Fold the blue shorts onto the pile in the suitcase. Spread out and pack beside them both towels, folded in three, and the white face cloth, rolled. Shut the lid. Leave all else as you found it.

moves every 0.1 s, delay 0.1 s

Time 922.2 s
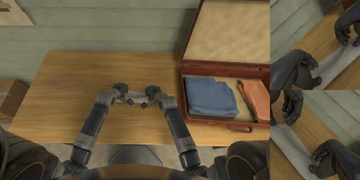C560 R523678341491599514474484595016t515531625i521562625m504563625r487562622l473565609e555630234 L486672339508599508471510405025t515473624i521433625m504433625r487433622l472431609e446630238 E501560

L500499471495500500500
L499499473495500500500
L499500479495500500500
L500502485495500500500
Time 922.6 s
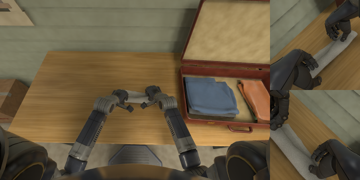C560 R523678341491599514474484595016t515531625i521562625m504563625r487562622l473565609e555630235 L486672326508600500471502404025t515473624i521433625m504433625r487433622l472431609e443628230 E501560

L500507489496500500500
L500511492
L500512495498500500500
L500512496498500500500
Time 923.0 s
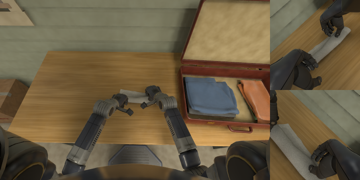C560 R523678341491599514474484595016t515531625i521562625m504563625r487562622l473565609e555630235 L486675322508600495471498404025t515473624i521433625m504433625r487433622l472431609e442628228 E501560

L500508498
L500504499
L500501502
L500500504
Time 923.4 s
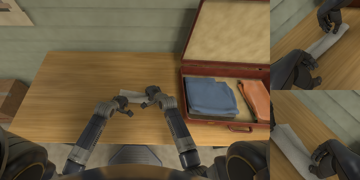C560 R523678341491599514474484595016t515531625i521562625m504563625r487562622l473565609e555630235 L486678321508599493471496404025t515473624i521433625m504433625r487433622l472431609e442628228 E501560

L500500505
L500500506
L500500507
L500499507
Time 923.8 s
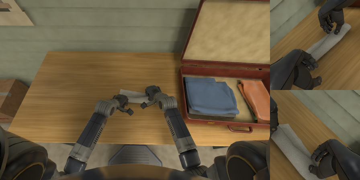C560 R523678341491599514474484595016t515531625i521562625m504563625r487562622l473565609e555630235 L486679323508599493471496404025t515473624i521433625m504433625r487433622l472431609e443628231 E501560

L500499507
L500500507
L500500507
L500499506
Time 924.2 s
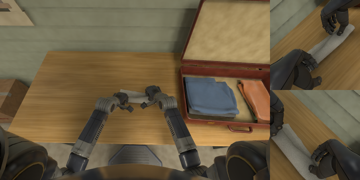C560 R523678341491599514474484595016t515531625i521562625m504563625r487562622l473565609e555630235 L486679327508599493471496404025t515473624i521433625m504433625r487433622l472431609e444629234 E501560

L500499503
hold
hold
R500496499
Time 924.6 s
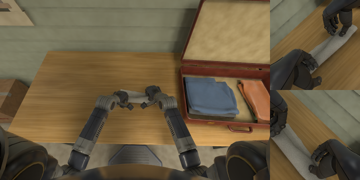C560 R523678341491599514474484595016t515531625i521562625m504563625r487562622l473565609e555630234 L486679329508599493471496404025t515473624i521433625m504433625r487433622l472431609e445630235 E501560

R500493499
R500492499
R500492499
R500491499 L500500499
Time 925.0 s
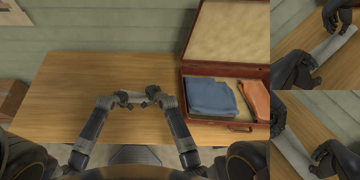C560 R523676341491599514474484595016t515531625i521562625m504563625r487562622l473565609e555630234 L486679329508599494471496404025t515473624i521433625m504433625r487433622l472431609e445630235 E501560

R500491498
R500491498
R500493498
R500496497499500500500
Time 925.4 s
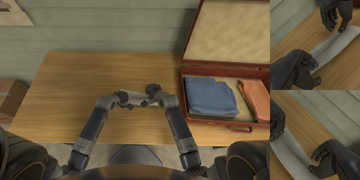C560 R523672341491599514474484595016t515531625i521562625m504563625r487562622l473565609e555630234 L486679329508599494471496404025t515473624i521433625m504433625r487433622l472431609e445630235 E501560

R500498495498500500500
R500499489496500500500
R500499482495500500500
R500499476495500500500
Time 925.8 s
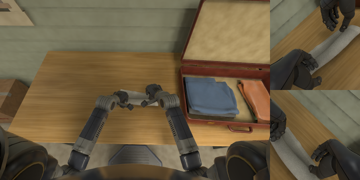C560 R523671338491599510475488596016t515531625i521562625m504563625r487562622l473565609e555630233 L486679329508599493471496404025t515473624i521433625m504433625r487433622l472431609e445630235 E501560

R499500473495500500500
R499500473495500500500
R499499475495500500500
R500499480495500500500
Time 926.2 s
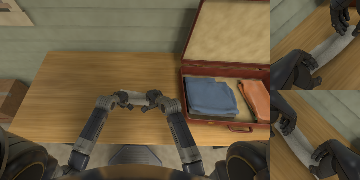C560 R523671326491600502475496597016t515531625i521562625m504563625r487562622l473565609e556628225 L486679329508599494471496404025t515473624i521433625m504433625r487433622l472431609e445630235 E501560

R500501486495499500500
R500505492496500500500
R500509495497500500500
R500512496
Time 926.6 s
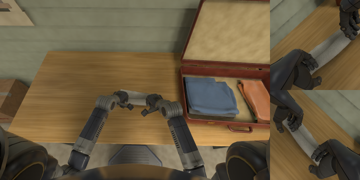C560 R523673321491600496475502597016t515531625i521562625m504563625r487562622l473565609e556627223 L486679329508599493471496404025t515473624i521433625m504433625r487433622l472431609e445630235 E501560

R500512497499500500500
R500509498499500500500
R500505499499500500500
R500502501
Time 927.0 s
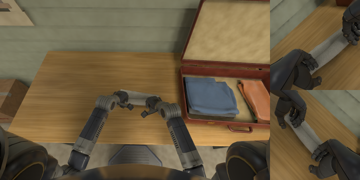C560 R523677320491599494474504597016t515531625i521562625m504563625r487562622l473565609e556627223 L486679329508599494471496404025t515473624i521433625m504433625r487433622l472431609e445630235 E501560

R500501503
R500500505
R500500506
R500500506
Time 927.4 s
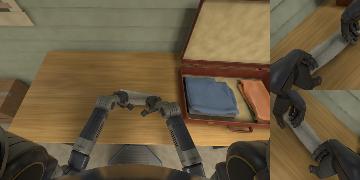C560 R523678321491599493474504597016t515531625i521562625m504563625r487562622l473565609e556628225 L486679329508599494471496404025t515473624i521433625m504433625r487433622l472431609e445630235 E501560

R500500506
R500500506
R500499505
R500499502
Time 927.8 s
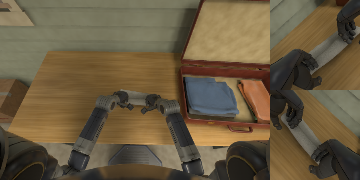C560 R523678324491599493474504597016t515531625i521562625m504563625r487562622l473565609e556629228 L486679329508599494471496404025t515473624i521433625m504433625r487433622l472431609e445630235 E501560

hold
hold
R500499501 L500499500
R500499502 L500499502
R500500503 L500500503
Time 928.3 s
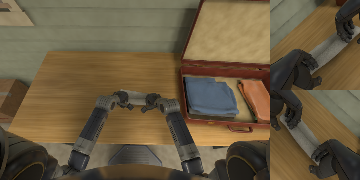C560 R523678325491599493474504597016t515531625i521562625m504563625r487562622l473565609e555629229 L486679329508599494471496404025t515473624i521433625m504433625r487433622l472431609e445630235 E501560

R500500503 L500500503
R500499504 L500499503
R500499504 L500499504
R500499504 L500499504
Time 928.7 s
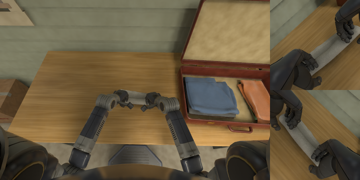C560 R523678327491599493474504597016t515531625i521562625m504563625r487562622l473565609e555629231 L486679331508599493471496404025t515473624i521433625m504433625r487433622l472431609e446630237 E501560

R500499504 L500499504
R500500504 L500500505
R500500504 L500500505
R501499505 L500499505
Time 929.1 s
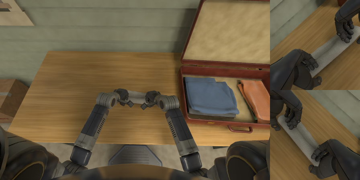C560 R523678330491599493474504597016t515531625i521562625m504563625r487562622l473565609e555630233 L486679333508599493471496404025t515473624i521433625m504433625r487433622l472431609e446630240 E501560

R501499506 L500499505
R500500506 L500500506
R500500506 L500500506
R500499506 L500499506
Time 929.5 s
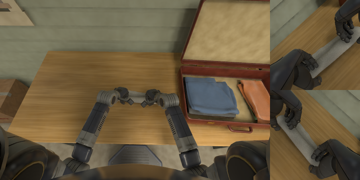C560 R523678332491599493474504597016t515531625i521562625m504563625r487562622l473565609e555630236 L486679336508599493471496404025t515473624i521433625m504433625r487433622l472431609e447630241 E501560

R500499506 L500499506
R500499506 L500500506
R500500506 L500500507
R500500507 L500499507
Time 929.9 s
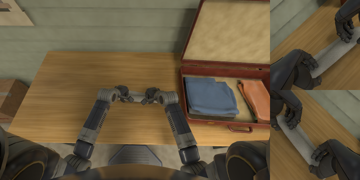C560 R523678335491599493474504597016t515531625i521562625m504563625r487562622l473565609e555630239 L486679339508599493471496404025t515473624i521433625m504433625r487433622l472431609e448631244 E501560

R500499507501500500500 L500500506501500500500
R500499507502500500500 L500500506504500500500
R500500507504500500500 L500499506505500500500
R500500506505500500500 L500500506505500500500
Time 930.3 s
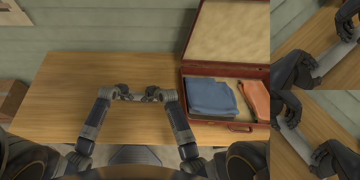C560 R523678339491599495474502597016t515531625i521562625m504563625r487562622l473565609e555631241 L486679342508600497471499404025t515473624i521433625m504433625r487433622l472431609e449631246 E501560

R500500505505500500500 L500500506505500500500
R500500506505500500500 L500499506505500500500
R500500506504500500500 L500499507504500500500
R500499506503500500500 L500499507503500500500
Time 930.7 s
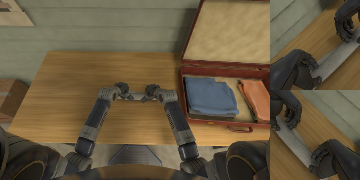C560 R523678342491600502474496597016t515531625i521562625m504563625r487562622l473565609e555631241 L486679345508600503471505405025t515473624i521433625m504433625r487433622l472431609e449631246 E501560

R500499507503500500500 L500499507503500500500
R500499507503500500500 L500499506502500500500
R500499506503500500500 L500499506502500500500
R500499506503500500500 L500499506503500500500
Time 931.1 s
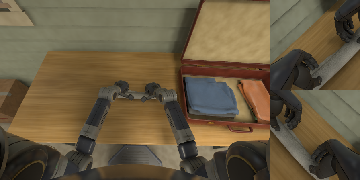C560 R523678346491599507474491596016t515531625i521562625m504563625r487562622l473565609e555631242 L486678349508599507471509405025t515473624i521433625m504433625r487433622l472431609e449631248 E501560

R500499506 L500499506
R500499506502500500500 L500499506502500500500
R500499506502500500500 L500499506502500499500
R500499505502500500500 L500499505502500500500
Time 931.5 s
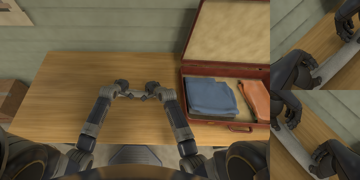C560 R523678348491599509474489596016t515531625i521562625m504563625r487562622l473565609e555631244 L486678352508599510471512405025t515473624i521433625m504433625r487433622l472431609e450631249 E501560

R500499505502500500500 L500499505502500500500
R500500505 L500499505
R500499505501500500500 L500499505501500500500
R500499504 L500499504
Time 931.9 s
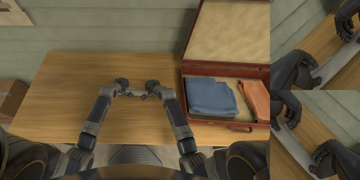C560 R523678351491599512474487596016t515531625i521562625m504563625r487562622l473565609e555631245 L486678355509599512471514406025t515473624i521433625m504433625r487433622l472431609e450631250 E501560

R500499504502500500500 L500499504501500500500
R500499504 L500499504
R500499504 L500499503
R500499503 L500499503
